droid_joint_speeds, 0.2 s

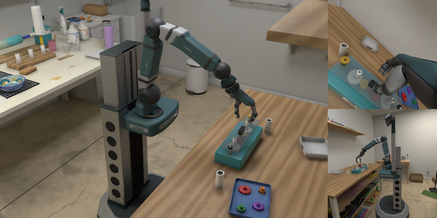R joints 0 0 119 23 2, 543 16 162, 1 2 -100, 100 -3 1, 40, tips 15 20 124, 24 75 126, 6 75 125. Torso joints 486. Base. Camera 862 -1313 925, -42 77 -48, 88 48 0

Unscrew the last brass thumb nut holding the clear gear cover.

[-0.60, 0.15, -0.11, -0.03, -0.08, 0.58, 0.000, 0.000, 0.000, 0.000, 0.000, 0.000, 0.000, 0.000, 0.000, 0.000, 0.000, 0.000, 0.00]
